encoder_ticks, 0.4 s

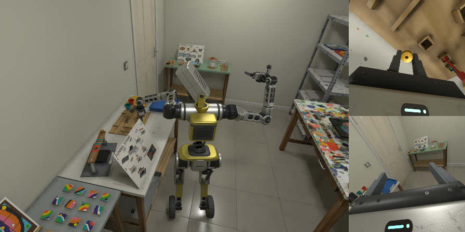R joints 20 69 53 110 -83 82 6, 361 -442 1326, 94 33 -9, 31 -94 -14, 110. L joints 86 -8 105 96 96 75 22, 371 476 840, 0 0 -100, 93 36 0, 28. Torso joints 394. Base. Camera -1187 247 1929, 83 -4 -55, -3 -100 3
2281,2834,2656,3304,1098,2975,2121,110,3028,1952,3237,3144,3136,2904,2296,28,394,0,0,2048

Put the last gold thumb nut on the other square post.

2281,2834,2656,3303,1098,2975,2121,110,3068,2047,3208,3262,3115,2945,2422,18,394,0,0,2048
